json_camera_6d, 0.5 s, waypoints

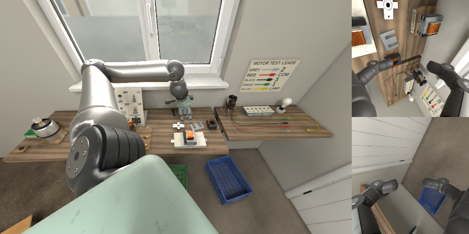R 643 491 258, 63 46 62, -63 78 6, 38, tips 0 -29 129, 23 103 129, 0 27 131, -23 103 129. L 60 -66 714, 21 23 95, -6 -97 25, 54, tips 0 36 134, 23 -102 130, 0 -36 136, -23 -103 129. Base. Head 52 43. Camera 687, 0 -73 -69
{"right": {"position": [0.643, 0.491, 0.258], "rotation": [0.456, 0.429, -0.780, -0.625, 0.778, 0.063], "gripper": 0.038, "thumb": [0.000, -0.029, 0.129], "index": [0.023, 0.103, 0.129], "middle": [0.000, 0.027, 0.131], "ring": [-0.023, 0.103, 0.129]}, "left": {"position": [0.060, -0.066, 0.714], "rotation": [-0.975, 0.110, 0.193, -0.059, -0.966, 0.251], "gripper": 0.054, "thumb": [0.000, 0.036, 0.134], "index": [0.023, -0.102, 0.130], "middle": [0.000, -0.036, 0.136], "ring": [-0.023, -0.103, 0.129]}, "base": [0.000, 0.000, 0.000], "head": [0.901, 0.757]}

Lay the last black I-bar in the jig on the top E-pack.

{"right": {"position": [0.643, 0.491, 0.258], "rotation": [0.455, 0.428, -0.781, -0.625, 0.778, 0.062], "gripper": 0.038, "thumb": [0.000, -0.028, 0.129], "index": [0.023, 0.102, 0.129], "middle": [0.000, 0.027, 0.131], "ring": [-0.023, 0.103, 0.129]}, "left": {"position": [0.014, -0.068, 0.813], "rotation": [-0.987, -0.117, 0.107, 0.144, -0.944, 0.297], "gripper": 0.095, "thumb": [0.000, 0.058, 0.144], "index": [0.023, -0.102, 0.130], "middle": [0.000, -0.058, 0.146], "ring": [-0.023, -0.103, 0.129]}, "base": [0.000, 0.000, 0.000], "head": [0.901, 0.757]}
